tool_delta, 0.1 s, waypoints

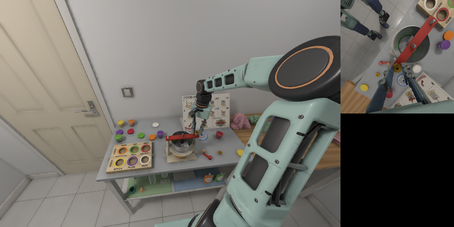R 161 488 488, 0 100 0, -86 0 52, 27. Base. Camera 1558, 0 59 81, 100 0 0

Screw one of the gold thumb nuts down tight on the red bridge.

R500500507500500502492 B500500500
